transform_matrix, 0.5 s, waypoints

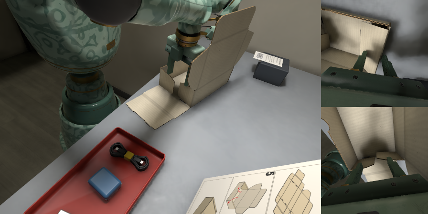R 439 -60 904, -2 2 -100, 90 -44 -2, 68. L 534 135 893, 6 -27 -96, 46 86 -21, 42. Base. Camera 531 -589 1263, -18 70 -69, 93 35 10
right matrix: 0.438 0.899 -0.017 0.439 0.899 -0.438 0.021 -0.060 0.011 -0.024 -1.000 0.904; gripper: 0.068
left matrix: -0.884 0.463 0.065 0.534 0.432 0.862 -0.265 0.135 -0.179 -0.207 -0.962 0.893; gripper: 0.042
base: 0.000 0.000 0.000

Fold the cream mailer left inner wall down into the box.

right matrix: 0.441 0.897 -0.032 0.438 0.897 -0.441 0.019 -0.062 0.003 -0.037 -0.999 0.890; gripper: 0.070
left matrix: -0.845 0.453 0.285 0.534 0.411 0.890 -0.197 0.136 -0.343 -0.049 -0.938 0.867; gripper: 0.031
